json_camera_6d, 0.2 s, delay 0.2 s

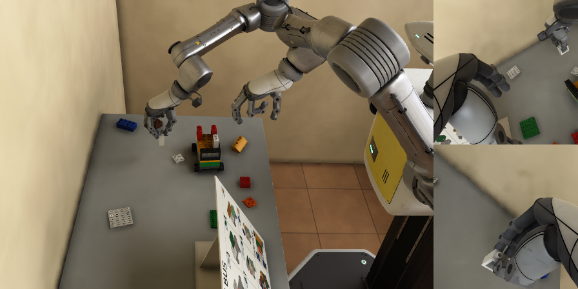R -175 -38 1468, -6 75 66, -99 4 -13, 10, tips 16 35 134, 26 61 135, 8 62 135, -11 46 61. L 103 -76 1232, -5 74 67, 98 -9 17, 75, tips 11 -5 133, 26 -97 135, 7 -96 135, -11 -43 71. Base. Camera 1076, 6 -75 -66
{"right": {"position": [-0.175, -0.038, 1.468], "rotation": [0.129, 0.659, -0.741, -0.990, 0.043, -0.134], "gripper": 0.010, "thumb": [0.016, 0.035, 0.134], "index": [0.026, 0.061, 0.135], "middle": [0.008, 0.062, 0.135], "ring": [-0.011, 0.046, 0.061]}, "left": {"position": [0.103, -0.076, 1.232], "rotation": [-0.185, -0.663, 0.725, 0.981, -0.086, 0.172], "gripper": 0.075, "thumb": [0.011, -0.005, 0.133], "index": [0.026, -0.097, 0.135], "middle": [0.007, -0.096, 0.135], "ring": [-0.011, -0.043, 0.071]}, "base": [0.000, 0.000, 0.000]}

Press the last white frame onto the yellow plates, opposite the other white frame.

{"right": {"position": [-0.095, -0.063, 1.454], "rotation": [0.127, 0.657, -0.743, -0.991, 0.062, -0.115], "gripper": 0.000, "thumb": [0.019, 0.057, 0.125], "index": [0.024, 0.050, 0.131], "middle": [0.006, 0.050, 0.130], "ring": [-0.011, 0.046, 0.060]}, "left": {"position": [0.103, -0.076, 1.232], "rotation": [-0.185, -0.663, 0.725, 0.981, -0.085, 0.172], "gripper": 0.076, "thumb": [0.011, -0.006, 0.133], "index": [0.026, -0.097, 0.135], "middle": [0.007, -0.096, 0.135], "ring": [-0.011, -0.043, 0.071]}, "base": [0.000, 0.000, 0.000]}
